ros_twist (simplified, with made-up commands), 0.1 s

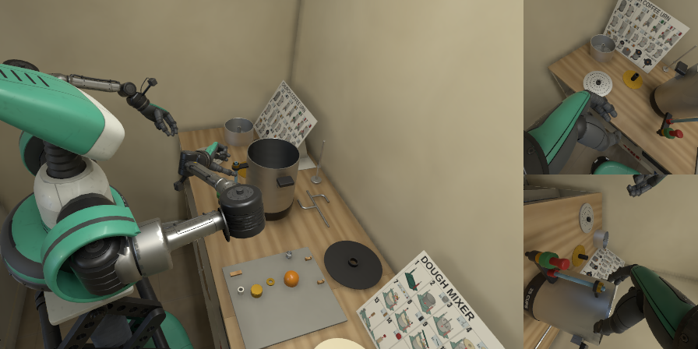R 493 140 275, 82 -19 -54, 23 97 0, 81, tips 15 -2 124, 24 92 126, 6 95 125, -10 40 66, -21 40 59. L 396 448 260, 14 -74 -66, -74 -52 43, 25, tips 15 -27 125, 24 -67 126, 6 -67 125, -10 -40 66, -22 -39 59. Base. Camera 34 -704 1034, 45 63 -64, 84 -54 6

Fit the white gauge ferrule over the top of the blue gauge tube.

right_twist: {linear: {x: -0.115, y: -0.219, z: -0.092}, angular: {x: 0.12, y: 0.72, z: 0.03}}
right_gripper: {position: 0.060}
right_thumb: {thumb_x: 0.001, thumb_y: 0.046, thumb_z: 0.002}
right_index: {index_x: 0.000, index_y: -0.038, index_z: 0.001}
right_middle: {middle_x: 0.000, middle_y: -0.040, middle_z: 0.000}
right_ring: {ring_x: 0.000, ring_y: 0.000, ring_z: 0.000}
right_little: {little_x: 0.000, little_y: 0.000, little_z: 0.000}
left_twist: {linear: {x: 0.000, y: 0.000, z: 0.000}, angular: {x: 0.00, y: 0.00, z: 0.00}}
left_gripper: {position: 0.025}
left_thumb: {thumb_x: 0.000, thumb_y: 0.000, thumb_z: 0.000}
left_index: {index_x: 0.000, index_y: 0.000, index_z: 0.000}
left_middle: {middle_x: 0.000, middle_y: 0.000, middle_z: 0.000}
left_ring: {ring_x: 0.000, ring_y: 0.000, ring_z: 0.000}
left_little: {little_x: 0.000, little_y: 0.000, little_z: 0.000}
cmd_vel: {linear: {x: 0.000, y: 0.000}, angular: {z: 0.00}}
